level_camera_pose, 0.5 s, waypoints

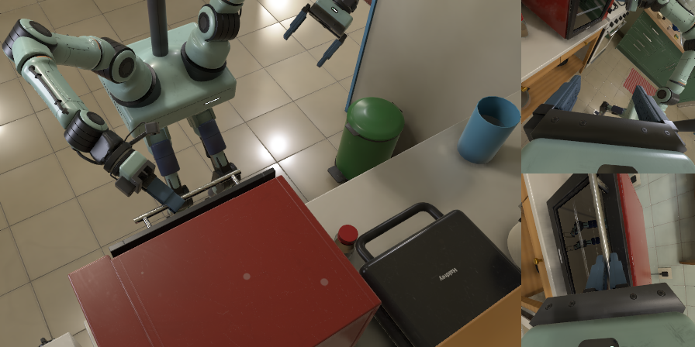R -139 838 525, 78 39 -48, 23 -90 -36, 12. L 133 792 945, -62 53 -58, -78 -33 53, 94. Camera 1072, 3 81 58, 100 -3 0
R465710381578539452523410464012 L533698486438553442422467553094

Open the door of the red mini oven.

R454721399580530449517405472000 L533698487438553442422467553094
